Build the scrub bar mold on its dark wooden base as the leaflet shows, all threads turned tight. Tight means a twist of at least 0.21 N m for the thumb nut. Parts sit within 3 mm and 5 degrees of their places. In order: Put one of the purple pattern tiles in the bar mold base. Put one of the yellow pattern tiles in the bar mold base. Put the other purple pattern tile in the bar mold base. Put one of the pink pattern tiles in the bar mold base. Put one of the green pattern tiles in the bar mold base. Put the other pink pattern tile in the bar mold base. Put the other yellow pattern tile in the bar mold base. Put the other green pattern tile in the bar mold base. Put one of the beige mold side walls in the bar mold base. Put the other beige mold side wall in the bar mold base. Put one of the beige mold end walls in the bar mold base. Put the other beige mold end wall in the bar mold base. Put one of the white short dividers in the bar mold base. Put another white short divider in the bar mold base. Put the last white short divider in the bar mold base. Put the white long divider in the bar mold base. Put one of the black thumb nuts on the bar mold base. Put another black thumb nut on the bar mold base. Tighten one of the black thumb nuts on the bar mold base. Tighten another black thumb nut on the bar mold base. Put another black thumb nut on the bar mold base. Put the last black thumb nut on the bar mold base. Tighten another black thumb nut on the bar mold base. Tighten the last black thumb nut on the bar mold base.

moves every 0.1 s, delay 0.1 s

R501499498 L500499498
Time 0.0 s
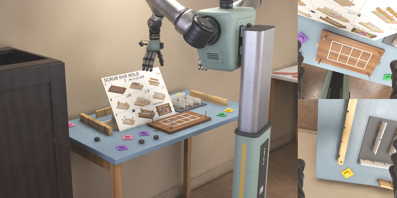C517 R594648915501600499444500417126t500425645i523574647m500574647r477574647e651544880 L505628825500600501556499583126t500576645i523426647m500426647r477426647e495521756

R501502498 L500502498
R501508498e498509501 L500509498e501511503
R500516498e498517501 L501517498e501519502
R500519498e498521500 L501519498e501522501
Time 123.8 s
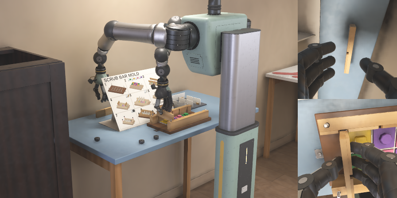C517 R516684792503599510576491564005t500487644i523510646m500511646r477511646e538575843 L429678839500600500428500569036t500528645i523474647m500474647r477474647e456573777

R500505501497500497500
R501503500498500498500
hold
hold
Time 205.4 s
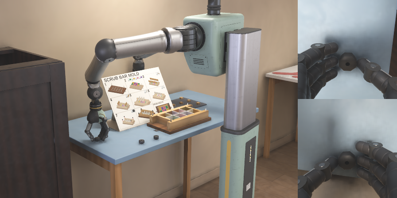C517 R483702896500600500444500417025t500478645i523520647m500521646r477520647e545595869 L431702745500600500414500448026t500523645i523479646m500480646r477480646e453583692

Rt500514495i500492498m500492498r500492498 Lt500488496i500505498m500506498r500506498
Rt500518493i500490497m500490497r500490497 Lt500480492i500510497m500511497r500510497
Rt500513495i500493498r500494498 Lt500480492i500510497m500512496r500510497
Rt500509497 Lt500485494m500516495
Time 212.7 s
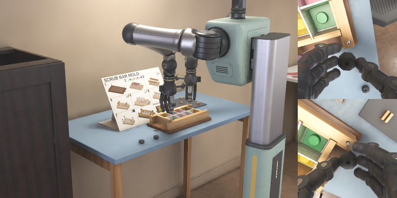C517 R558681842500600500519500598023t500480645i523516646m500521647r477516646e620569856 L522676772500600499536499407023t500521645i523482646m500480647r477483647e480571723

L500505498
hold
hold
R494502500501500499500 L506503499
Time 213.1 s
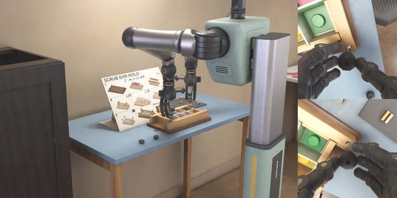C517 R558681842500600500519500598023t500480645i523516646m500521647r477516646e620569856 L521681772500600500532500405023t500521645i523482646m500480647r477483647e480574723

R488505502501500498500 L510506499501500501500
R490506501 L508506499
R497505499 L503505499
R501504498 L501505499
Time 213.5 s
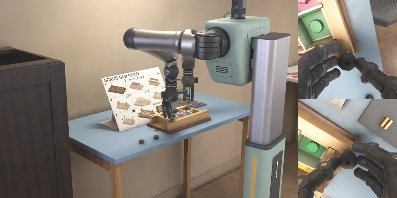C517 R555683843502600500519499598023t500480645i523516646m500521647r477516646e614571855 L524683772499600501532501405023t500521645i523482646m500480647r477483647e481576725

R501504499 L501505498e501500501
R500504499 L501505498e501501501
R500505499 L500504499
L500503499
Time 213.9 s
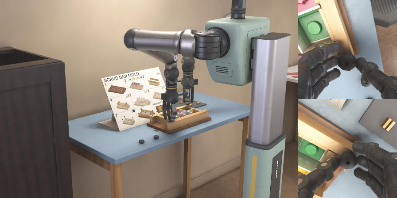C517 R555686843502600500519499598023t500480645i523516646m500521647r477516646e614572855 L524686772499600501532501405023t500521645i523482646m500480647r477483647e482577725

hold
Rt500503499m500498500 Lm500503499
hold
R500500499500504500500t500504499i500499500m500497500r500499500 L500500498500504500500t500497499i500501500m500505499r500501500
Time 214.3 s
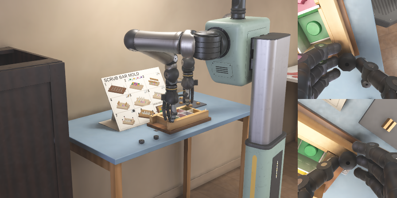C517 R555686843502600500519499598022t500480645i523516646m500520647r477516646e614572855 L524686772499600501532501405023t500521645i523482646m500480647r477483647e482577725

R499500499500524500500t500508497i500497499m500494498r500497499 L501500498500524500500t500492497i500503499m500507498r500503499
R499499499500545500500t500513495i500495499m500492498r500494499 L501500498500545500500t500487495i500506498m500509497r500506498e503487505
R499499499500554501500t500514495i500495499m500491498 L501500498500555500500t500486495i500506498m500511497r500506498
R499499500500556501500t500512495e503508502 L500499498500557499500t500488496
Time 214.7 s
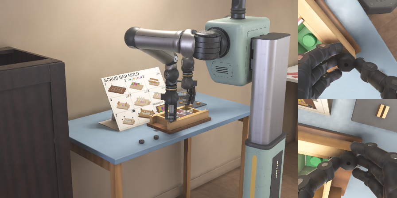C517 R555686843502600500560499580021t500482644i523512645m500521647r477513645e614574855 L524686772499600501488501401021t500518644i523486645m500480647r477487645e482575726

R500499501500557500500t500510497 L500499499500557499500t500489496m500512496
R500499501500557500500t500507498i500501500m500492498r500501500 L501500499500557500500t500491497m500511497e507485508
R501499501500556501500t500505498m500493498r500502500 L501500499500557500500t500493498i500499501m500510498r500499501
R501499501500556501500t500503499i500503501m500494498r500503501e505507500 L501500499500557500500t500494498i500498501m500509498r500498501e510484510
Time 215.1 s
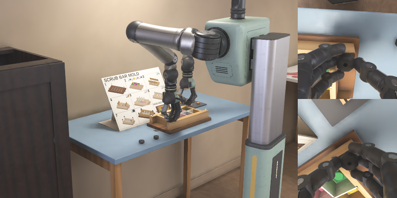C517 R554686844500600499600499499021t500482644i523511645m500522647r477511645e618579856 L524686772501600501412501452021t500518645i523489644m500479647r477489645e485567729

R501499501500557501500t500502499i500503501r500503501 L501500499500558500500t500495498i500498501
R501499500500557500500t500503499 L501500499499557500500t500496498i500498500m500508498r500498500
R502499500500557500500t500504499m500493498 L501500499499557500500t500497499i500498501e505496506
R502499500500556501500t500505498i500499500m500492498r500499500 L501500499500557499500t500496499r500498501
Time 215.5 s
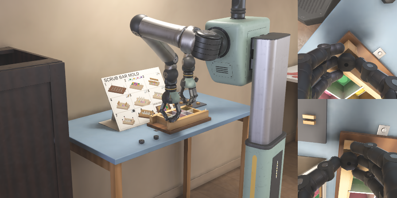C517 R554686844499600499573500431022t500482645i523513646m500521647r477514646e620581856 L524686773501600500403501525022t500519645i523487645m500480647r477487645e489562733

R501499499500556501500t500506498 L500500499500557499500t500493498m500509498r500499500e502500502
R501499498500557500500e501506500 L501500499500557500500t500492498i500501500r500501500e501502502
R501499499500556500500 L501500499500556500500e501502502
R500499498500556501500 L501500499500557499500t500493498e503497503
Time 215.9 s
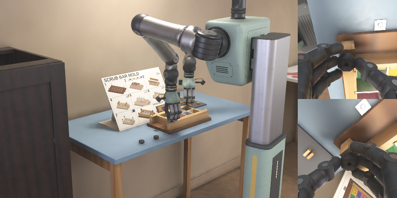C517 R555686844499600500497500400022t500482644i523512646m500522647r477513646e622584856 L524686773500600499455501589021t500519645i523486646m500480647r477487645e490561734

R501499498500557501500t500505499m500493499 L501500498500557499500t500494498m500508498e502499502
R501499498500557501500t500504499i500501500r500501500 L501500498501558500500t500496499i500499500m500507498r500499500e503499503
R500499498499556500500t500503499 L501500498501557500500t500497499r500498500e502500502
R500500498499556500500t500502499m500493498 L501500498500557500500i500498500m500506498e500503501
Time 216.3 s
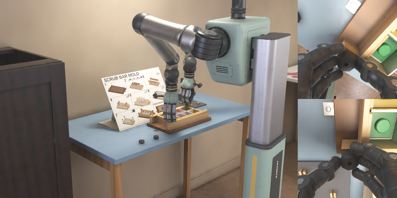C517 R556686844498600502424500436022t500482645i523513646m500522648r477513646e623586855 L525686773500600499538501592022t500519645i523486646m500480647r477487645e491560735

R500500498500557500500t500502499i500501500m500494498r500502500e494498500 L501500498500557499500t500497499e501500501
R500500498500557500500t500502499 L501500498500557499500t500496499m500507498e500501500
R500499498500557500500t500504499m500493498r500501500 L501500498500557500500t500494498i500501500m500509498r500501500e501499501
R500499498500557500500t500507498i500499500m500492498r500498500e494498500 L501500498500557500500t500492498i500502500r500502500e499501500
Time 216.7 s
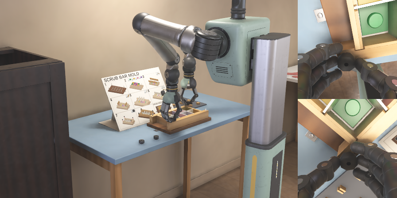C517 R555686843500600502403500525022t500481645i523514646m500521647r477515646e621588855 L525686773499600499597501522022t500519645i523485646m500480647r477486645e491560735

R500499499500557501500t500509497i500498499r500497499e495495500 L501500498500557499500i500502499m500510497
R499499499500552501500m500491497 L500500497500553499500t500493498m500509498e503494502
R500500499500533500500m500492498r500499500 L500500498500533500500t500496499m500508498r500499500
Rt500507498 L501500498500512500500t500497499i500498501
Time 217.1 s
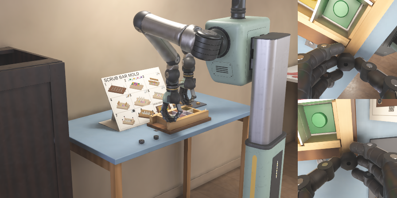C517 R555686843501600501442500582021t500482645i523512645m500521647r477512645e620587855 L525686772498600500589501454021t500518645i523487645m500479648r477487645e492558736

Lt500498499m500507498r500498501
Rt500506498i500500501 Lt500499499
Rt500505498m500494498 Lm500505498
R501499500500498500500t500502500i500501500m500498500 L501500499500499500500t500499500m500502500r500500499
R501499500500497500500t500499500i500500499m500501500 L501500499500497500500t500499500i500500499m500500501r500501499
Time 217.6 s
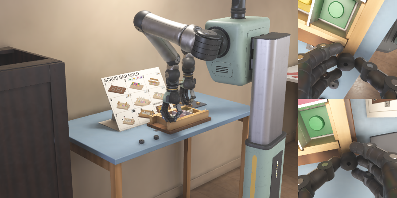C517 R555686843501600501443500582022t500481645i523512646m500521647r477513645e620587855 L525686772498600500588501452023t500519645i523485646m500478647r477485646e493558736

R501499499500497500500i500501499r500501500 L501500499500496499500t500501500m500499500r500500499
R500499499501493500500t500499500m500501500r500502500 L500500499500493500500i500499500r500499500
R500499499501474500500i500502500m500501500 L500499499500475500500t500502500i500498500m500499499r500498500
R501499499500454500500t500497500i500504501m500503500r500504500 L500499500501455500500t500503500i500496500m500497500r500496500
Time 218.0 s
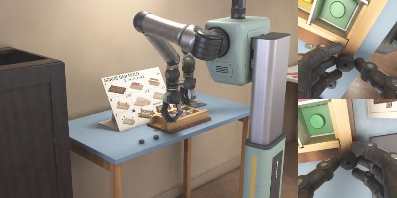C517 R555686843501600502439499579025t500480645i523513645m500522647r477513645e620587855 L525686772499600500591501458025t500519645i523485645m500477648r477486645e492558736

R501499499500444500500t500493500i500509501m500506500r500509501e498494501 L500499500501445501500t500507500i500493501m500494500r500492501e483526487
R500499499500443500500t500492499i500509501m500504499r500509501 L500499500500444501500i500493501m500496499r500492501
R500499499501443500500t500496500i500507501m500501499r500507501 L499499500500444500500i500494501m500499499r500494501
R501499500501442500500i500504501m500499500e497494500 L500499500500443500500m500502500
